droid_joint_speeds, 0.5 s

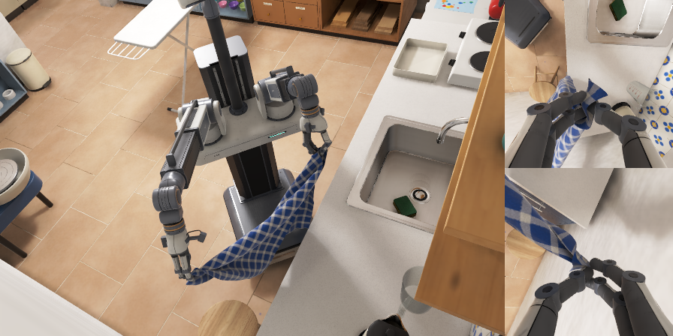R joints 13 115 263 0 -81 0, 787 -340 1280, 54 -13 -83, 81 -18 55, 0, tips 0 -2 145, 12 9 148, -12 -4 145. L joints 2 129 66 -1 -109 -137, 514 184 1272, 34 2 -94, 67 70 26, 0, tips 0 4 144, 12 -10 145, -12 -8 146. Torso joints 689. Camera 1329 -107 2336, -62 4 -78, 28 94 -17

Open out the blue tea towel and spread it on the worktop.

[0.04, -0.15, 0.002, 0.01, -0.09, 0.19, 1.00, 0.000, 0.000, 0.000, 0.000, 0.000, 0.000, 0.000, 0.000, 0.000, -0.02, -0.22, -0.027, 0.00, 0.03, 0.02, 1.00, 0.000, 0.000, 0.000, 0.000, 0.000, 0.000, 0.000, 0.000, 0.000, 0.000]
